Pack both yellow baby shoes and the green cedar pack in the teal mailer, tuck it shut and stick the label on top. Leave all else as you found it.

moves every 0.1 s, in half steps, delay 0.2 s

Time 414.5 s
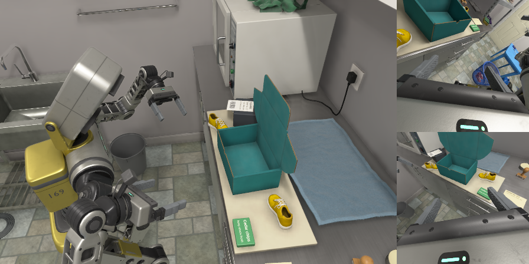C541 R468647360564548560573486433110e414682294 L463669466548549427433466434110e394698522

hold
B503500494
B512500480
B523499462
R504502500 L504502500 B532498448
B537498440
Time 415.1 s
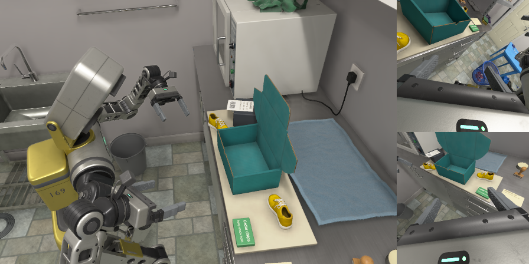C541 R469647357567548556569486429110e412682294 L470669463543549424429466438110e405698523

R500500498 L502500498 B537498440
B532499448
B523499462
B511500480
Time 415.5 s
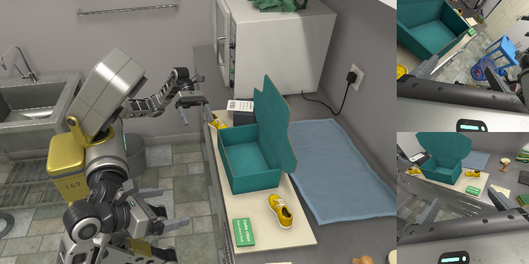C541 R473647349575548545558486419110e407682296 L490669454531549418421466449110e431698524

R498500501 L496498501
hold
R501500502 L499500503
hold
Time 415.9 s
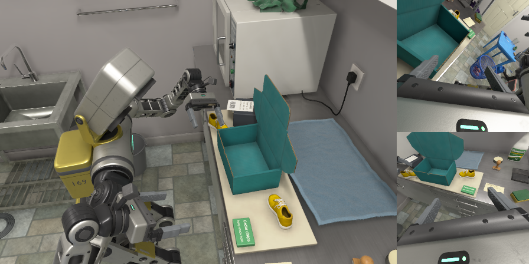C541 R473647347577548541553486417110e404682297 L496669450527549417418466454110e445698523

hold
hold
E504497
E524486
E555468
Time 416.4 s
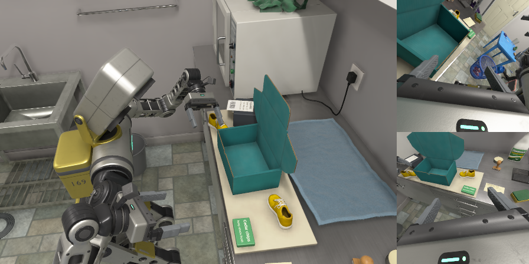C541 R474647347577548541553486417110e404682297 L496669450527549417418466454110e445698523

E583451
E594444
E583450
E553468
